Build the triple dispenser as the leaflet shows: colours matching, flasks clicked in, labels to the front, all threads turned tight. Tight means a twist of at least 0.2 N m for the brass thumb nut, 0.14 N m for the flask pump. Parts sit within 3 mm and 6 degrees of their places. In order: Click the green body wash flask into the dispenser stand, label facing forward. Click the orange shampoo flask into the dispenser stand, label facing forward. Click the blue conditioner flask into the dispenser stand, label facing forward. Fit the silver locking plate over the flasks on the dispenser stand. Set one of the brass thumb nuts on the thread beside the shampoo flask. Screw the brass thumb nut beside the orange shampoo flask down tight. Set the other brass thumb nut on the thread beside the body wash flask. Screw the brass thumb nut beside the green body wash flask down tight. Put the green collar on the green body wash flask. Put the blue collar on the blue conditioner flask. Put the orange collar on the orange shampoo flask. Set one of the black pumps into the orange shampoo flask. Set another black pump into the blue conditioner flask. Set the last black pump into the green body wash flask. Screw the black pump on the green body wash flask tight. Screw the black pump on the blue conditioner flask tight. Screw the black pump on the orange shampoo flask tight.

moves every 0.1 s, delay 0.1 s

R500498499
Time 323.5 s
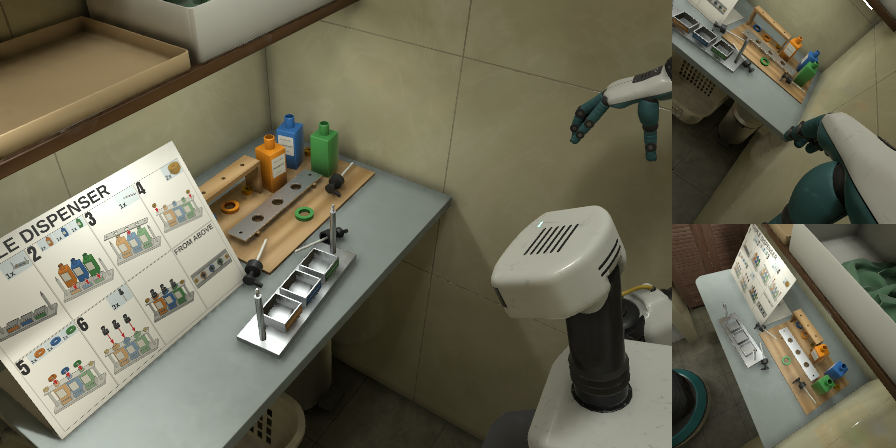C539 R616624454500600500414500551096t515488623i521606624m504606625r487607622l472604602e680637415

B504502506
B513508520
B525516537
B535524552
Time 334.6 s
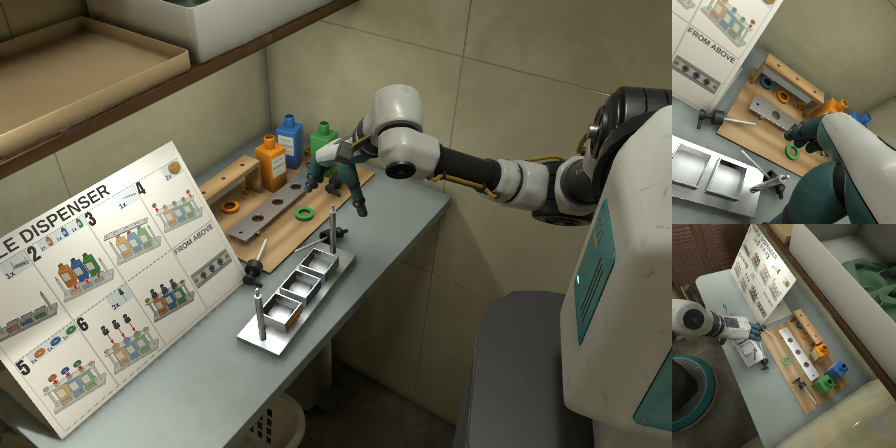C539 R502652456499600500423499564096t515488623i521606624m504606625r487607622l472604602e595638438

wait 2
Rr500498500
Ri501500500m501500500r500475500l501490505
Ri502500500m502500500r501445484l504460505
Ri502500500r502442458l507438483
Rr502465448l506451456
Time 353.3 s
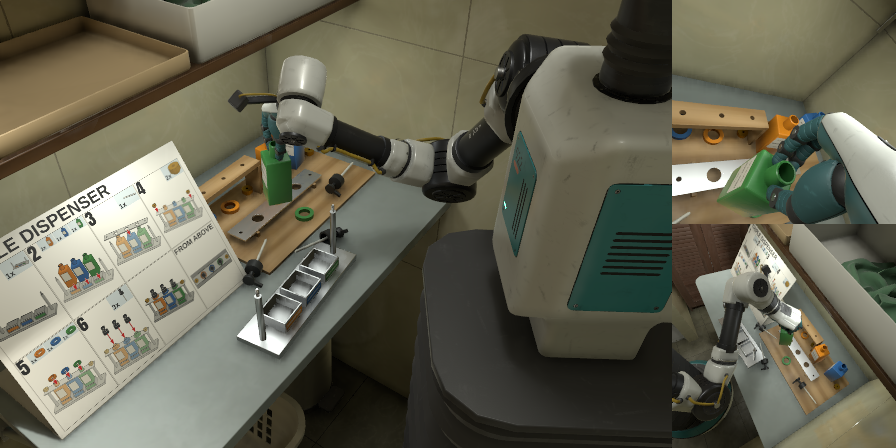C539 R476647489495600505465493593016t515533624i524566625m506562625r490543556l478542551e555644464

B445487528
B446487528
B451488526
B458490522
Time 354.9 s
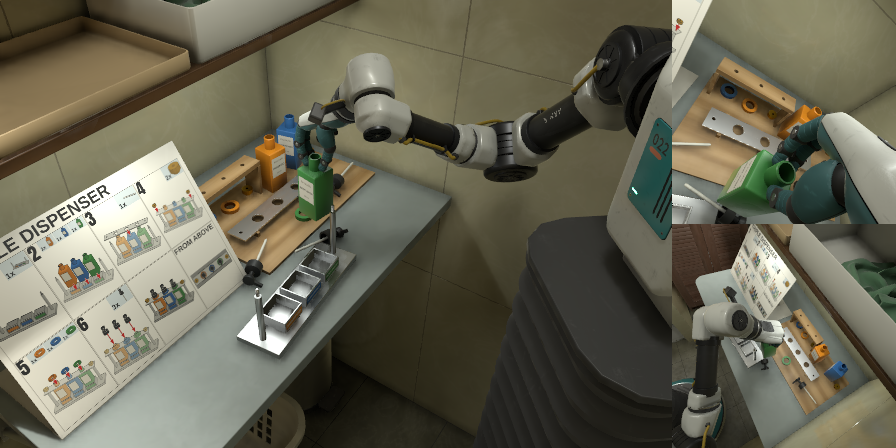C539 R493649480499600500425499566016t515533624i524566625m506562625r490543556l478542551e582641475

R490504485499471500500
R493503484500471500500t499510497i499495499
R494503483500472500500
R495503483500471499500
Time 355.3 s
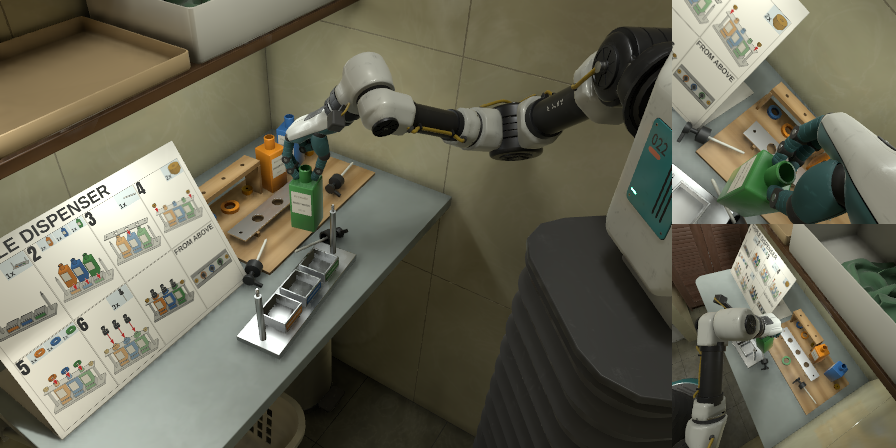C539 R489651474499600500404500530016t515533624i524566625m506562625r490543556l478542551e586635483

R495504483499471499500
R497503484499473499500
R498503485500474500500
R500502487500475500500
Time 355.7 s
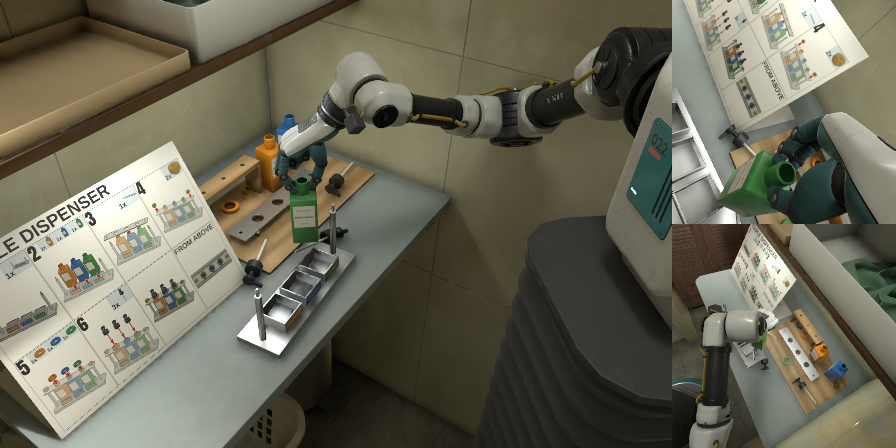C539 R488654467502600499401502489016t514533624i523566625m506562625r490543556l478542551e586630487

R501502488500477499500
R503502489500479499500
R503502490499480500500
R504501492499481500500
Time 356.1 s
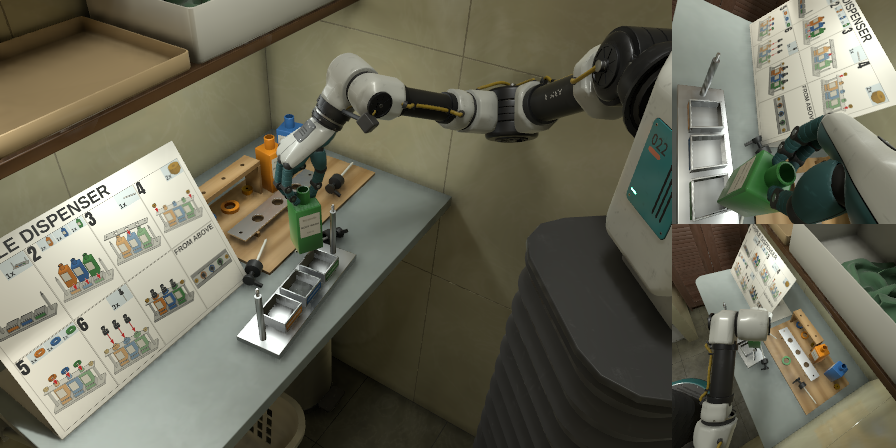C539 R489655463503600500409503458016t514533624i523566625m506562625r490543556l478542551e584628488

R505501493499483500500
R506501494499485500500
R505501494499485500500
R505500495500487500500
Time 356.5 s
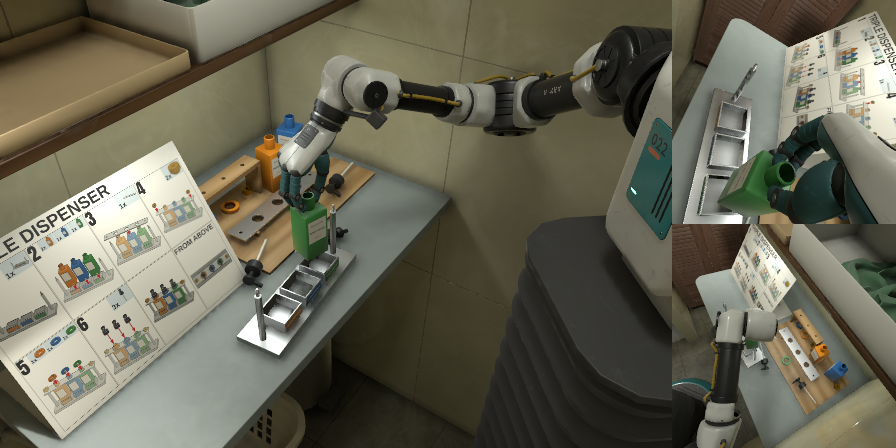C539 R491656460503600500422502437016t514533624i523566625m506562625r490543556l478542551e583626489

R504501496500489500500
R504501497499491500500
R504500497499492500500
R504500497500492500500
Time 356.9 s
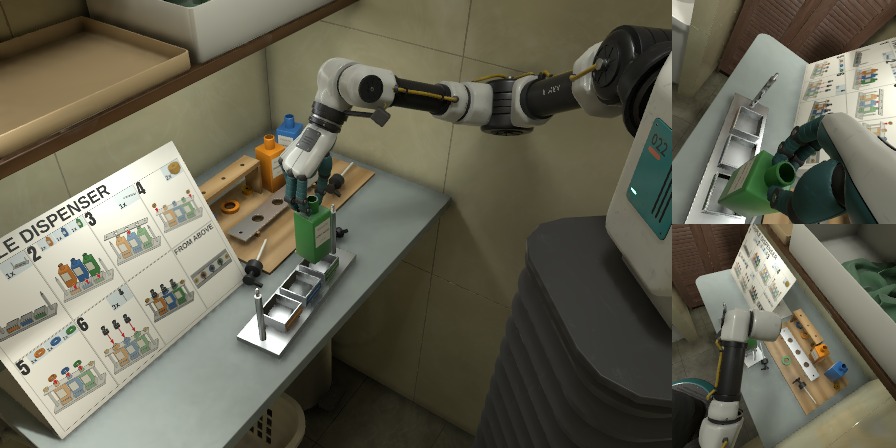C539 R492657459502600499433501425016t514533624i523566625m506562625r490543556l478542551e582626489

R503500497500492500500
R502500497499493500500
R502500498499493500500
R502501498500493501500
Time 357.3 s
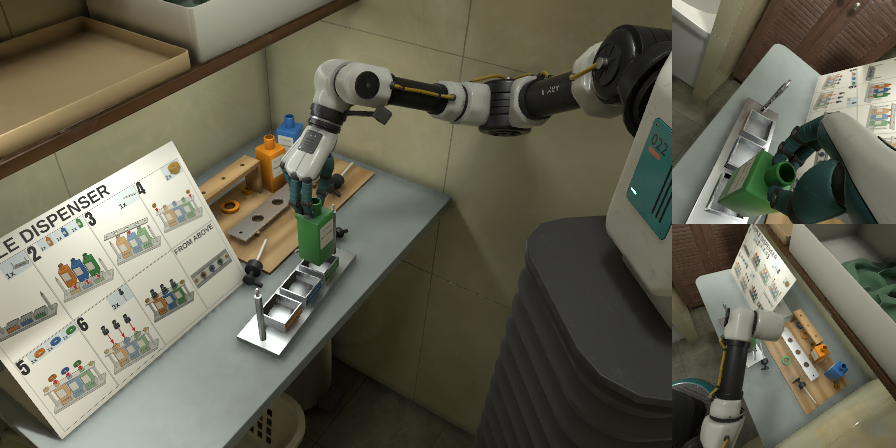C539 R493658459502600499442500419016t514533624i523566625m506562625r490543556l478542551e581626489

R502501498500493501500
R502500498500493500500t501510497i499495499m500494498
R502500498500493500500
hold
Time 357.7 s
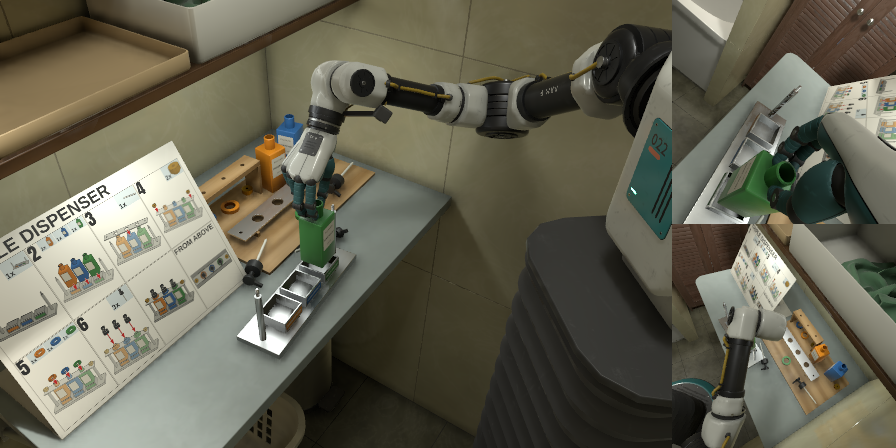C539 R494659458502600499451500413016t514533624i523566625m506563625r490543556l478542551e580626488

hold
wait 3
R501498500
hold
hold
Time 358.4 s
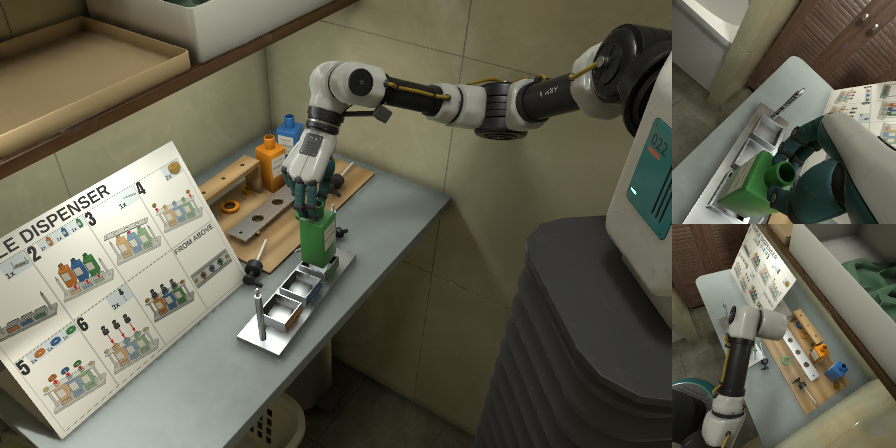C539 R494659458502600499453500412016t515533624i523566625m506562625r490543556l478542551e580627488

hold
R500499499
R499500499
R499501499500501500500
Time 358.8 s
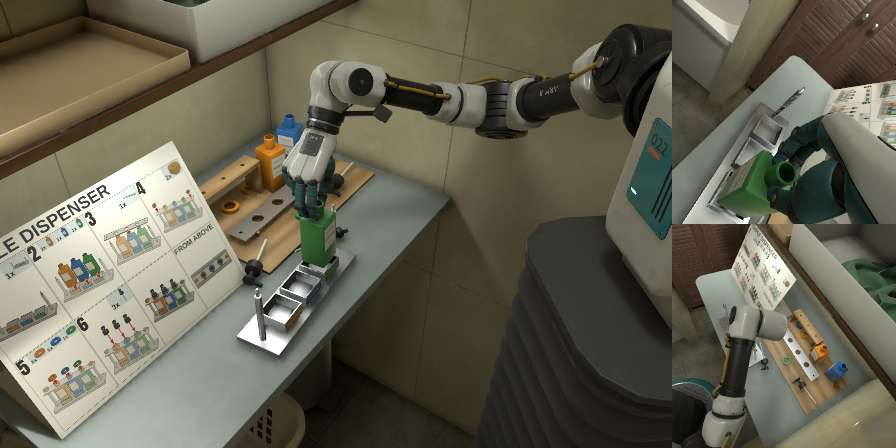C539 R494659459502600499453500412016t515533624i523566625m506562625r490543556l478542551e580627488

hold
R500500499500501501500
R500500499
R501501499
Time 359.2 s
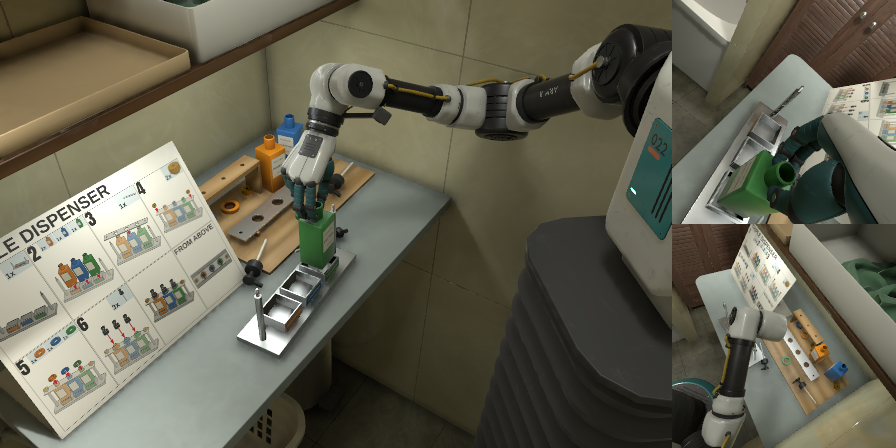C539 R494660458501600499452499413016t515533624i523566625m506562625r490543556l478542551e580627487

R501503499
R500504499
R500504499
R501504498
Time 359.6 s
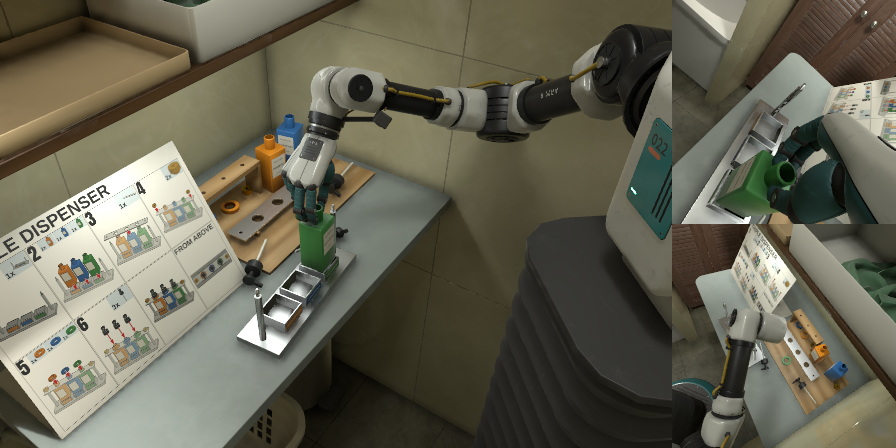C539 R494662459501600499452499413016t515533624i523566625m506562625r490543556l478542551e580628487

R501506498
R500506498
R499505499
R500504499
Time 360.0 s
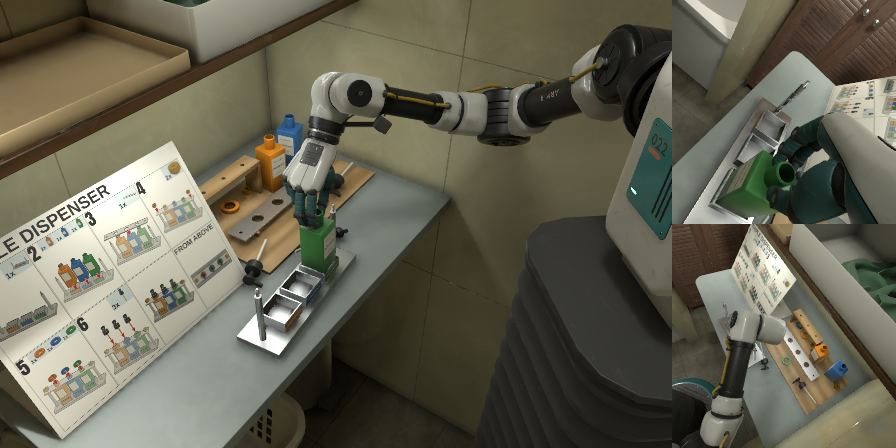C539 R494664458501600499452499413016t515533624i523566625m506562625r490543556l478542551e581629486

R501504499
R501504499
R500504499
R500504498
